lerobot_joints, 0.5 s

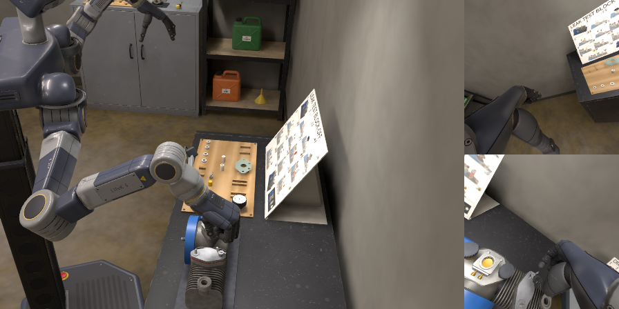R joints 96 75 -59 85 67 -81 4, 395 -603 182, 0 1 -100, 91 -42 0, 8, tips 15 31 124, 16 63 125, 7 44 74, -10 40 65, -21 39 59. L joints 71 101 -43 103 91 -103 35, 422 297 360, 0 0 -100, -100 0 0, 96, tips 15 12 123, 21 -106 124, 4 -106 125, -13 -107 122, -28 -104 102. Torso joints 620. Base. Camera 155 -1294 887, 29 79 -55, 95 -32 4
{"right_j1.pos": 96.2, "right_j2.pos": 74.9, "right_j3.pos": -59.4, "right_j4.pos": 84.6, "right_j5.pos": 67.5, "right_j6.pos": -80.8, "right_j7.pos": 4.0, "right_grip.pos": 8, "right_thumb_x.pos": 15.1, "right_thumb_y.pos": 30.5, "right_thumb_z.pos": 123.8, "right_index_x.pos": 15.5, "right_index_y.pos": 62.7, "right_index_z.pos": 124.8, "right_middle_x.pos": 6.7, "right_middle_y.pos": 43.7, "right_middle_z.pos": 73.7, "right_ring_x.pos": -9.5, "right_ring_y.pos": 40.4, "right_ring_z.pos": 65.5, "right_little_x.pos": -21.3, "right_little_y.pos": 38.8, "right_little_z.pos": 59.4, "left_j1.pos": 71.0, "left_j2.pos": 101.1, "left_j3.pos": -42.6, "left_j4.pos": 103.0, "left_j5.pos": 90.7, "left_j6.pos": -103.0, "left_j7.pos": 34.6, "left_grip.pos": 100, "left_thumb_x.pos": 15.1, "left_thumb_y.pos": 12.0, "left_thumb_z.pos": 123.1, "left_index_x.pos": 21.1, "left_index_y.pos": -105.7, "left_index_z.pos": 124.2, "left_middle_x.pos": 4.0, "left_middle_y.pos": -106.2, "left_middle_z.pos": 125.3, "left_ring_x.pos": -12.5, "left_ring_y.pos": -106.9, "left_ring_z.pos": 121.5, "left_little_x.pos": -28.1, "left_little_y.pos": -104.4, "left_little_z.pos": 102.2, "t1.pos": 620.2, "forward.pos": 0.0, "left.pos": 0.0, "turn_left.pos": 0.0}

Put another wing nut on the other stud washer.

{"right_j1.pos": 91.4, "right_j2.pos": 79.4, "right_j3.pos": -59.0, "right_j4.pos": 98.7, "right_j5.pos": 67.5, "right_j6.pos": -87.9, "right_j7.pos": 22.4, "right_grip.pos": 8, "right_thumb_x.pos": 14.5, "right_thumb_y.pos": 30.5, "right_thumb_z.pos": 124.5, "right_index_x.pos": 15.3, "right_index_y.pos": 62.4, "right_index_z.pos": 125.5, "right_middle_x.pos": 6.5, "right_middle_y.pos": 43.7, "right_middle_z.pos": 74.7, "right_ring_x.pos": -9.8, "right_ring_y.pos": 40.4, "right_ring_z.pos": 66.0, "right_little_x.pos": -21.5, "right_little_y.pos": 39.5, "right_little_z.pos": 59.8, "left_j1.pos": 71.0, "left_j2.pos": 101.2, "left_j3.pos": -42.6, "left_j4.pos": 102.9, "left_j5.pos": 90.7, "left_j6.pos": -103.0, "left_j7.pos": 34.6, "left_grip.pos": 100, "left_thumb_x.pos": 15.1, "left_thumb_y.pos": 12.0, "left_thumb_z.pos": 123.1, "left_index_x.pos": 21.1, "left_index_y.pos": -105.7, "left_index_z.pos": 124.2, "left_middle_x.pos": 4.0, "left_middle_y.pos": -106.2, "left_middle_z.pos": 125.3, "left_ring_x.pos": -12.5, "left_ring_y.pos": -106.9, "left_ring_z.pos": 121.5, "left_little_x.pos": -28.1, "left_little_y.pos": -104.4, "left_little_z.pos": 102.2, "t1.pos": 619.9, "forward.pos": -0.1, "left.pos": 0.1, "turn_left.pos": 0.0}
